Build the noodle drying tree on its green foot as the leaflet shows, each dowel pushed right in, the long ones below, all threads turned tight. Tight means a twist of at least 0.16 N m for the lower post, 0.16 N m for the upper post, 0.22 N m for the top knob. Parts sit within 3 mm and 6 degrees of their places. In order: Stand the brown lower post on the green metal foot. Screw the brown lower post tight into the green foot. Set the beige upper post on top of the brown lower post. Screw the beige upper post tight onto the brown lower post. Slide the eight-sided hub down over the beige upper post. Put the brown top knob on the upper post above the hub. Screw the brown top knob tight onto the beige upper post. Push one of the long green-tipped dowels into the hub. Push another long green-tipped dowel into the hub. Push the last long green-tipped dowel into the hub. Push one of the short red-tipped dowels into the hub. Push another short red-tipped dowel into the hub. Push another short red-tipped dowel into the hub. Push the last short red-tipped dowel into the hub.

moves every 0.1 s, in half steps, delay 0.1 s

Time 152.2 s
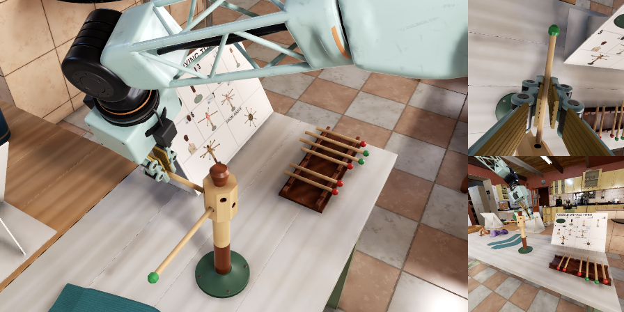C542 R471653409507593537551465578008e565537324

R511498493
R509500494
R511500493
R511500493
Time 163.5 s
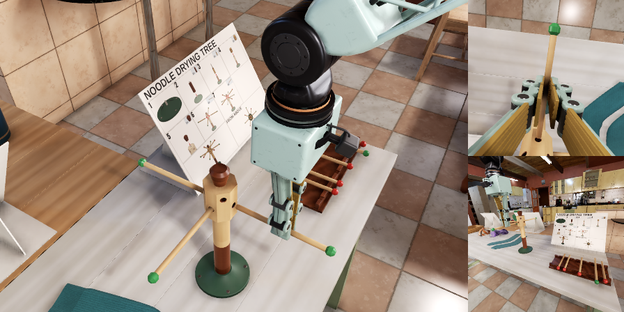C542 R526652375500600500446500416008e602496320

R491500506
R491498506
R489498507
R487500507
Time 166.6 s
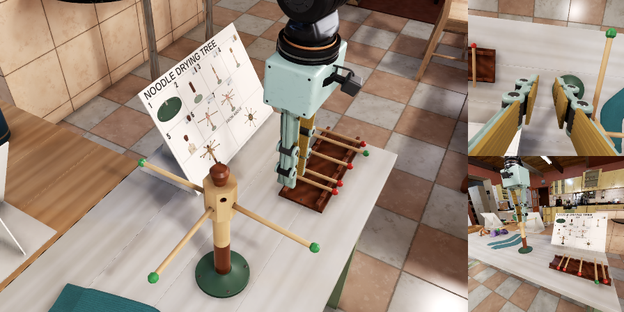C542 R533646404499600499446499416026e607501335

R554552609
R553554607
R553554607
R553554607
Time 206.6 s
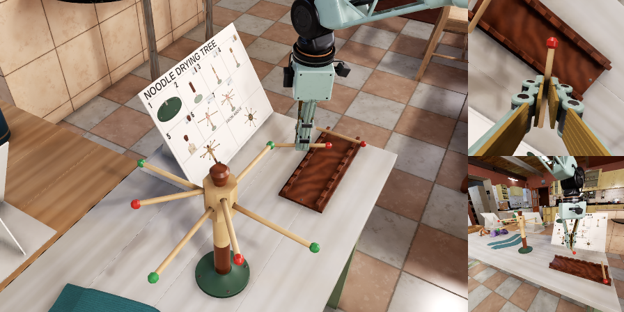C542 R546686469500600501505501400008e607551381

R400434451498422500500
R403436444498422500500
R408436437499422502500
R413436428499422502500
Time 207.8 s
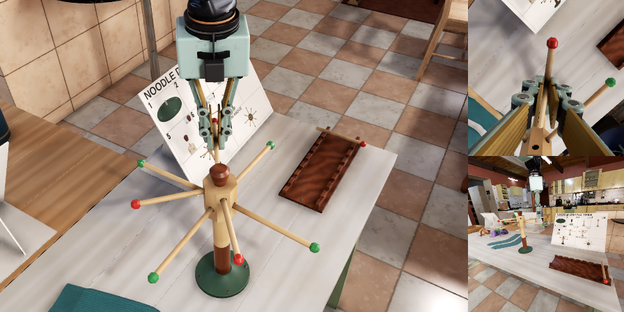C542 R495647425500600501599500511008e583536350

R490494474496486501500
R499500488
R500502498498500500500
hold
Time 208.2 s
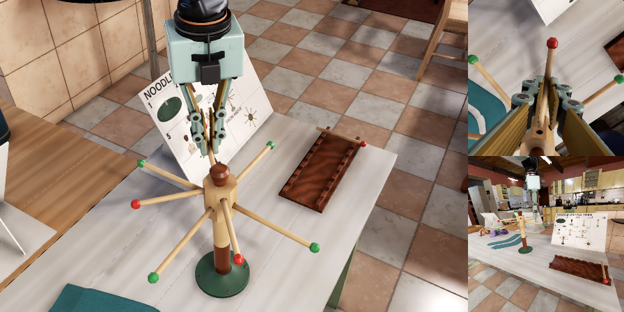C542 R493645420500600500598500521008e582534346

hold
hold
R501500498
R501500494
R502500491
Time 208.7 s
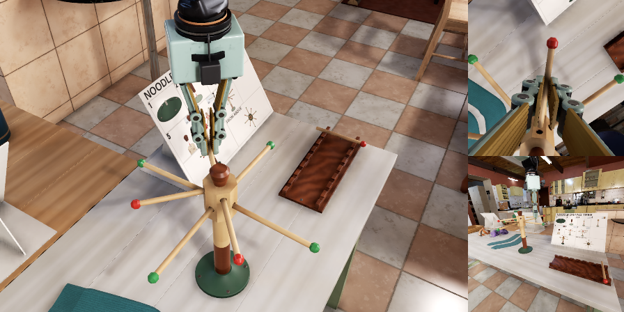C542 R493645420500600500598500521008e582535346

R502500489
R503500487
R503498487
R502498489
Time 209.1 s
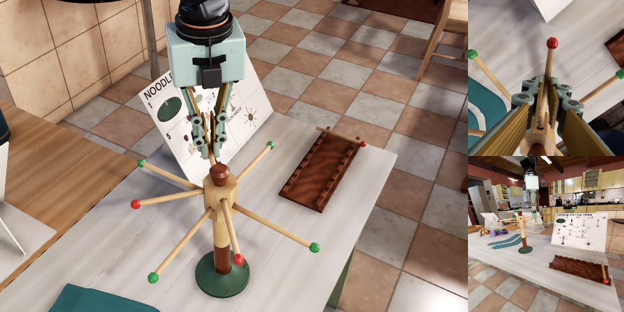C542 R493646418500600500598500521008e582532345

R502498489
R501500487
R503500487
R503500487
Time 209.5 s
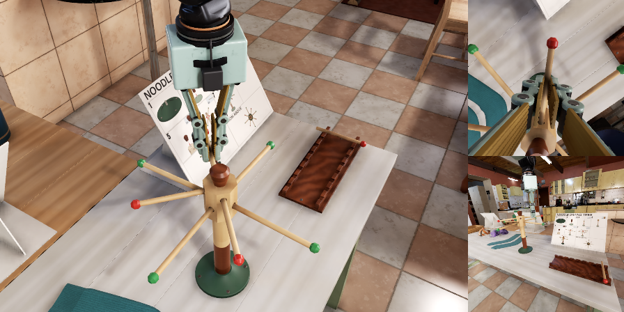C542 R494645415500600500598500521008e583530343

R504500489
R502498489
R502500489
R502500489
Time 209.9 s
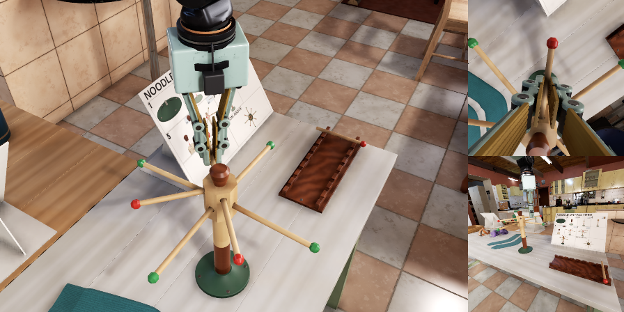C542 R494645413500600500598500521008e583528342

R502500491
hold
R500500500
hold
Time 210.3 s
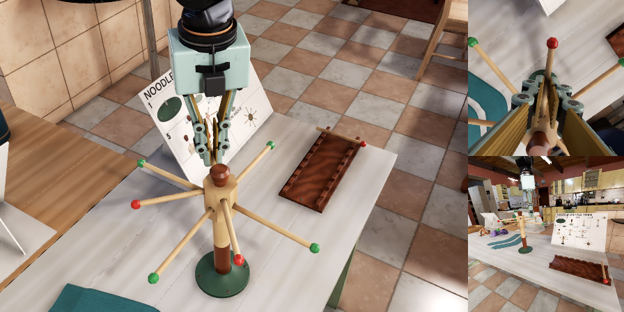C542 R495645412499600501598500520008e584527341

hold
hold
hold
hold
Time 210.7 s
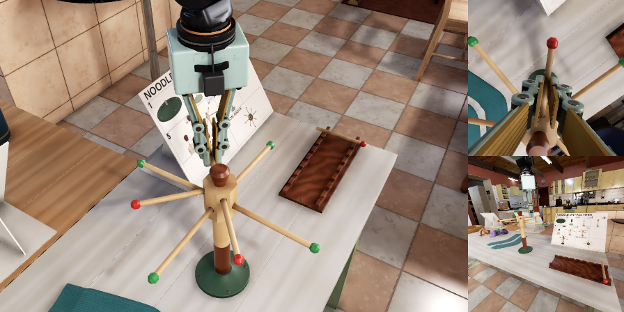C542 R494645412500600501598500521008e583527341

R500500498500500500518
hold
hold
hold
hold
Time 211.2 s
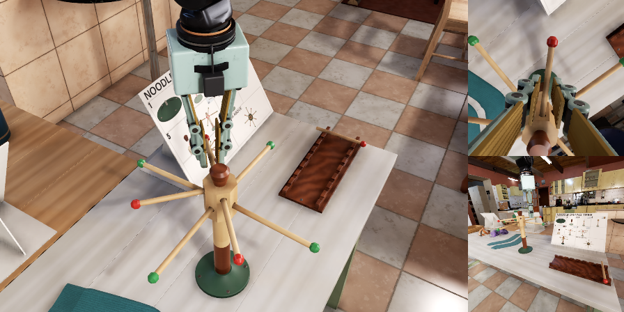C542 R494645412500600501598500521026e583527341

hold
R502498501
R505488505498502500500
R513478511498508500500
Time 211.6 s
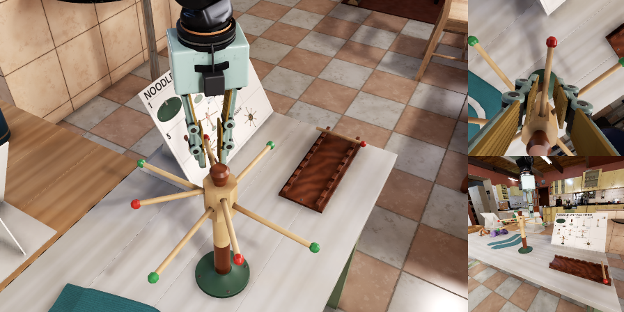C542 R495645412500600501598500521026e583527341

R527468529500520500500
R543466545500532500500
R564476565500546500500
R577494577500554500500
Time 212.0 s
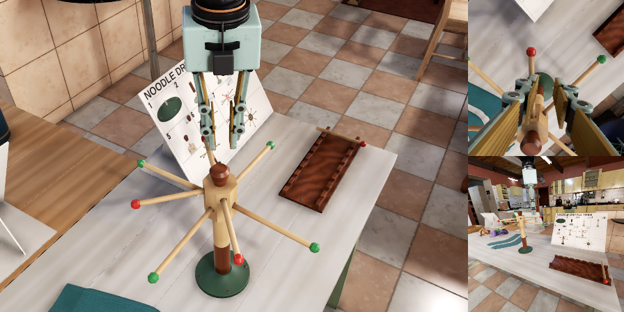C542 R501638419500600501600500503026e587525343

R581518582498558500500
R581536584500562498497
R581552584500562498500
R581556582502562500500
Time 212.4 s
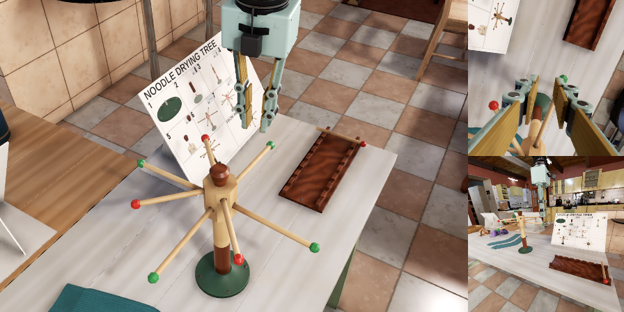C542 R518643437500600499592500460026e596525353

R583560583502562500500
R581560582502560500500
R581560582502560500500
R581560582501562498500
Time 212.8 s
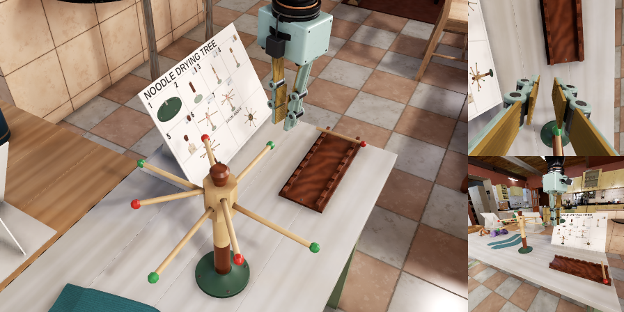C542 R536656454499600499565500424023e603531365

R581560582501562498500
R581560582504560499500
R581560582504560499500
R579558582504562499500
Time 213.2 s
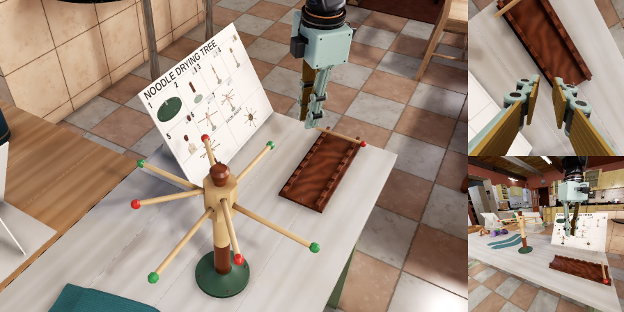C542 R553668471500600499525499403023e611541377

R579562582502562500500
R581560582504560499500
R578562580504558499500
R572560574504554499500
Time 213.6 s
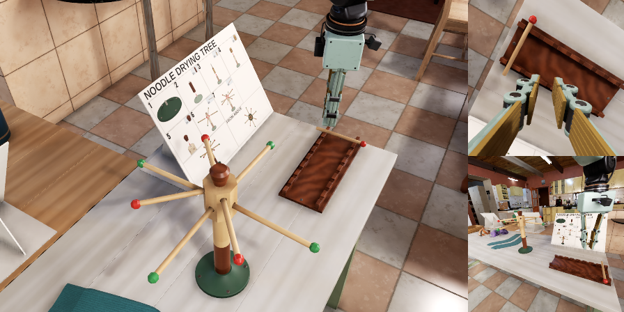C542 R570681488500600499479499402023e619553389

R560556562504546499500
R543548545504534499500
R524534525504520499500
R511522512504508499500
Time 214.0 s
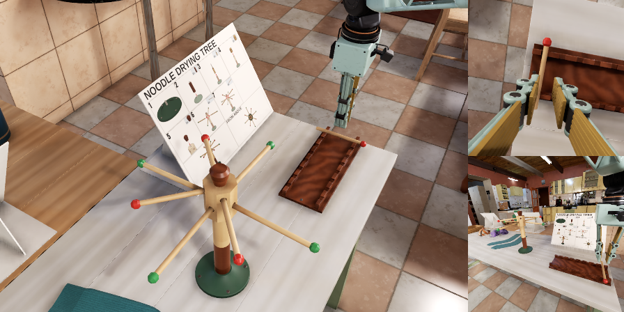C542 R581692500500600498450499413023e626567399

R501510504504502499500
R500502502
hold
hold
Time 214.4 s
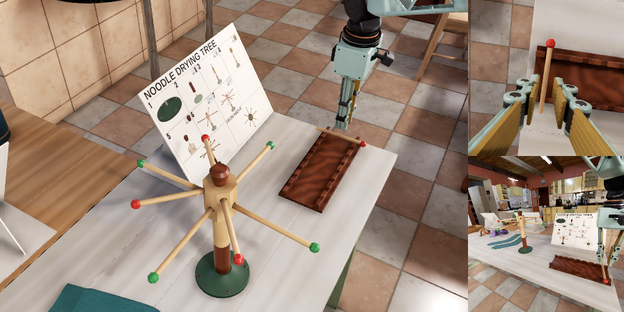C542 R582694501500600500448500414023e627569399

R498510500500500500500
R500520500
R500536500
R500542500
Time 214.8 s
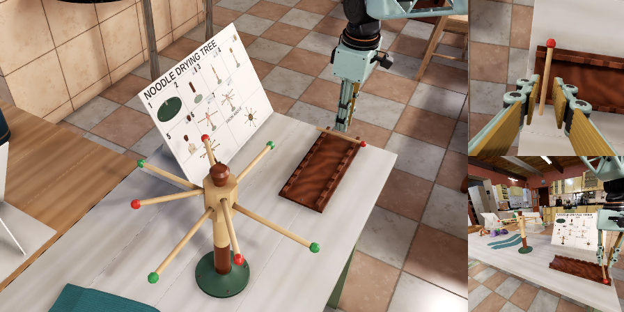C542 R582697501500600500448500414023e626570400

R500544502
R500538500
R500526500
R500514500
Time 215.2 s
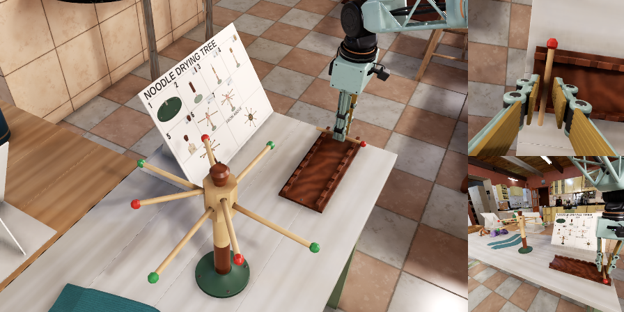C542 R582705501500600500449500414023e626575401

hold
hold
hold
R500500500500500500477
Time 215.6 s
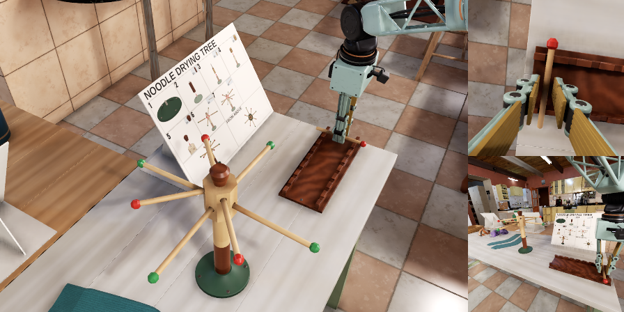C542 R582706501500600500449500414023e626576401

hold
hold
hold
hold
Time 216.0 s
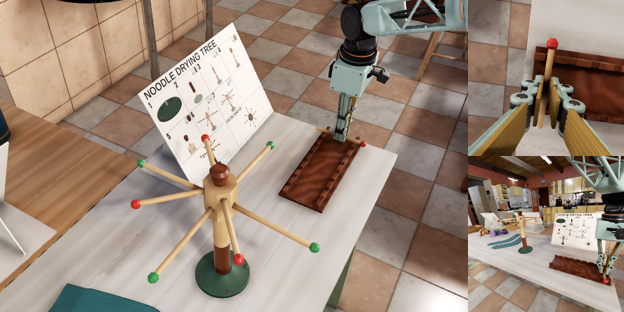C542 R582706501500600500448500414009e626576401

hold
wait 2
R497488497
R493474489500498500500
R483456471500490500500
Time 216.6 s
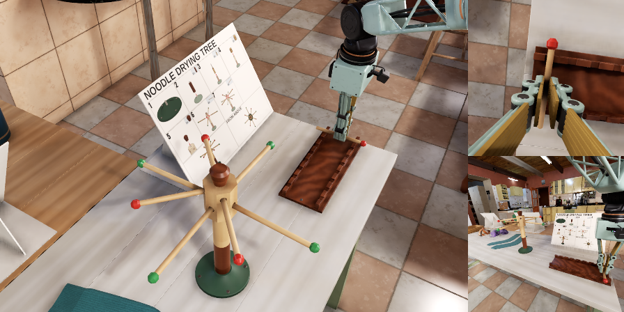C542 R582705501500600500448500414008e626575401

R474446451500484500500
R462440425500478500500
R454436408498474499500
R448436399497470497500
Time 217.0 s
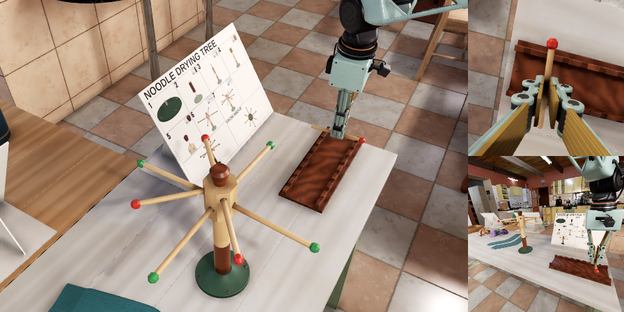C542 R574692486499600502462502407008e622553391

R445440396495468497500
R447442393496468499500
R446442391494468499500
R444440392494468499500
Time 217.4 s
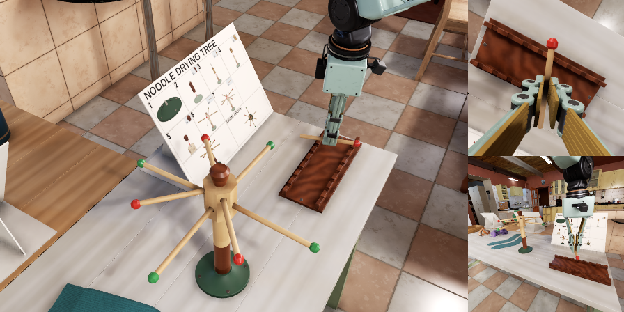C542 R565681467499600503482502402008e618538379

R445442394493468497500
R445442394495468497500
R445442394496468499500
R445442394496472499500
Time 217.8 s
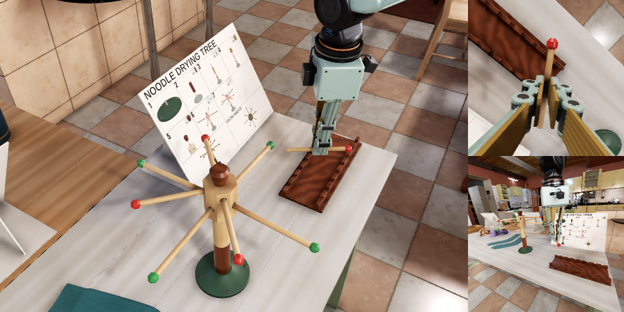C542 R552667441500600502508502400008e612519360

R445442394496478499500
R445442396496486499500
R445442394496490499500
R443444396
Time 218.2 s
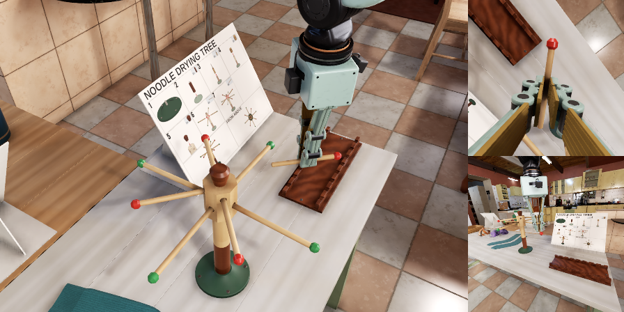C542 R540655419499600502520503402008e608507344

R445448402
R448458418
R456470434494500499500
R466486459
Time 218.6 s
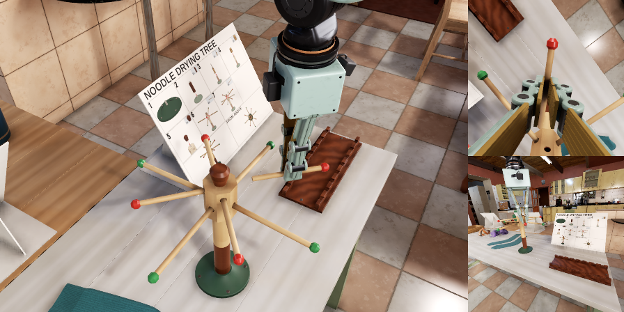C542 R531647403500600502521502402008e606501334

R477494479
hold
R496500501
hold
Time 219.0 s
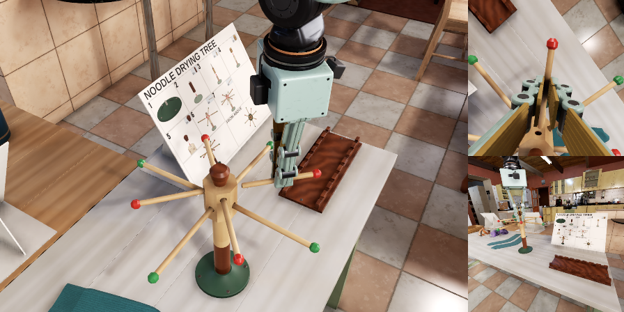C542 R527645398500600500521500402008e604501331

hold
hold
R498500500
R494500499
R491500498
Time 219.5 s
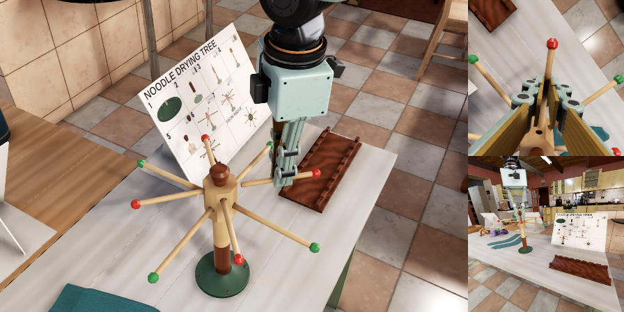C542 R526645398500600500521500402008e604501331

R489500498
R489500496
R489500496
R489500496
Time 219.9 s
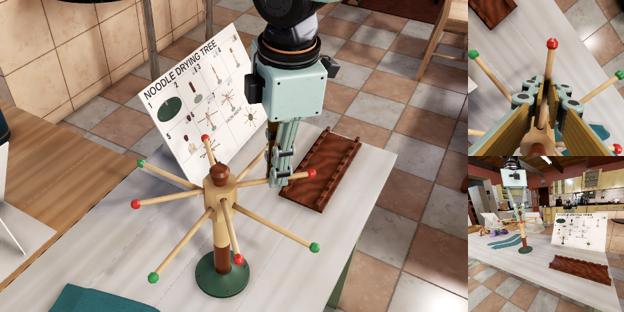C542 R524645398500600500521500402008e602502331

R487500499
R485500497
R489500496
R489500496
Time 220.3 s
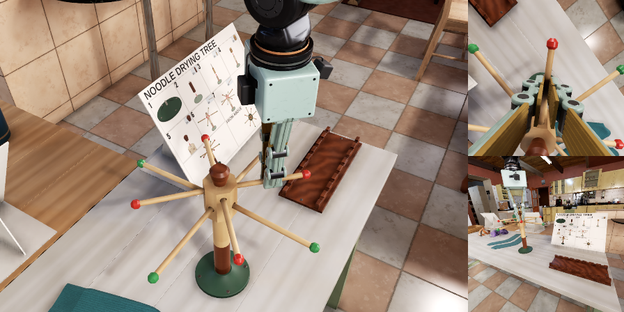C542 R521645397500600500521500402008e601503331

R489500498
R487500499
R489500498
R489500498
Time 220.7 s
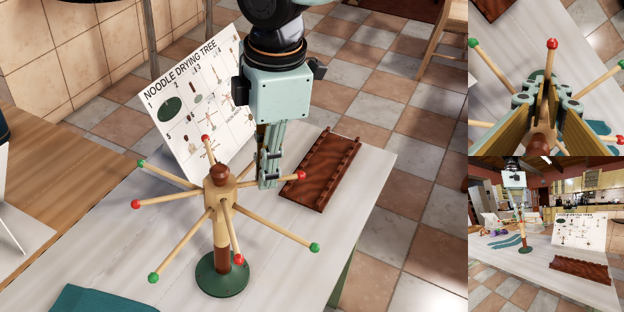C542 R519645397500600500521500402008e599504331

R491500498
R500500500
hold
hold
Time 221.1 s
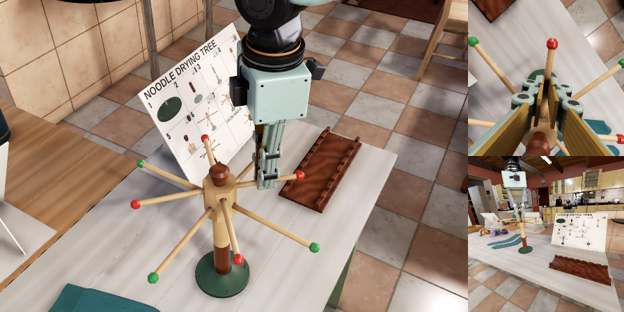C542 R519645397500600500521500402008e599505331

hold
hold
hold
R498500500500500500518
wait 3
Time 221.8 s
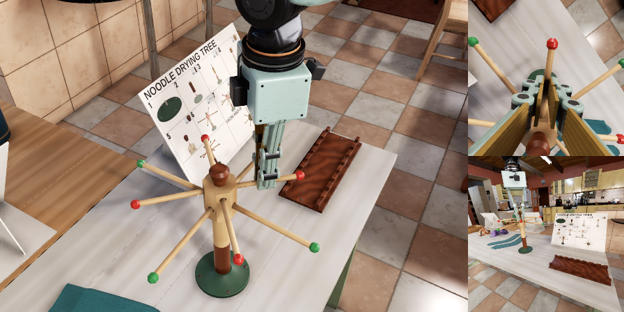C542 R519645397500600500521500402009e599505331

hold
hold
R502498500500500500512
R502488500
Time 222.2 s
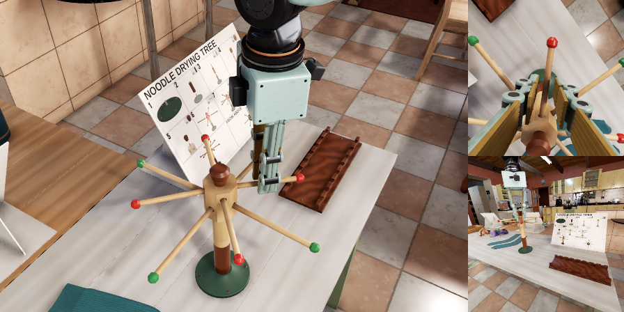C542 R519645397500600500521500402029e599505331

R503472497500500500525
R507446494
R514424489500500500533
R521404485
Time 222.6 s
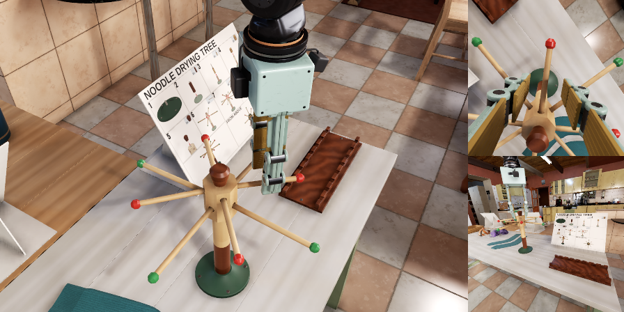C542 R519639396500600500521500402060e601502329

R524390480
R524394480
R523408482
R516438488
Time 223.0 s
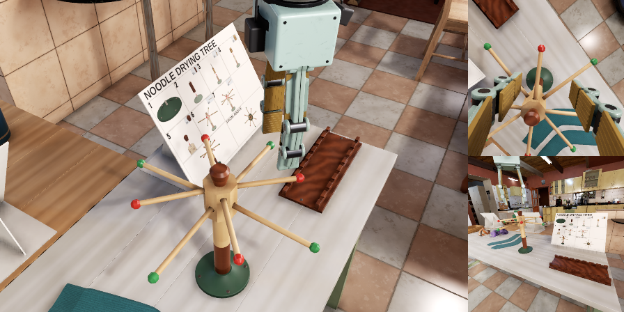C542 R524618392499600501521501402080e610491322

R510460491
R505482495
hold
hold
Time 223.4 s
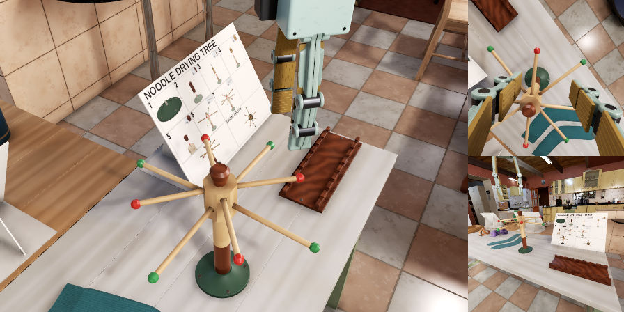C542 R527608390499600500521501402080e614488318

hold
hold
hold
hold
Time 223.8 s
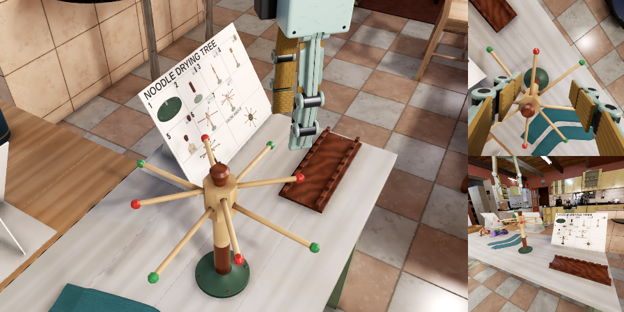C542 R527608390500600500521500402080e614488319

hold
hold
hold
hold
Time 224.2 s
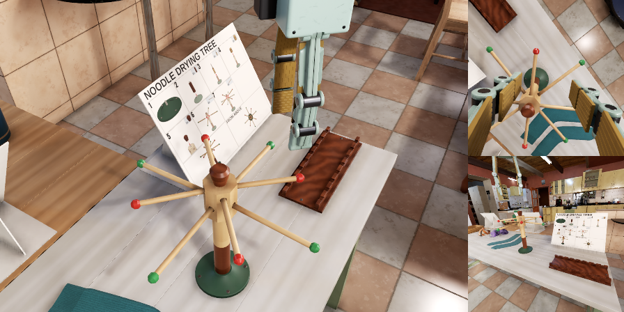C542 R527608390500600500521500402080e614488319

hold
hold
hold
hold
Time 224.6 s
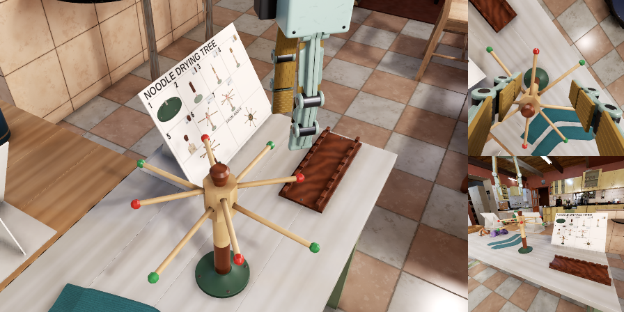C542 R527608390500600500521500402080e614488319

done
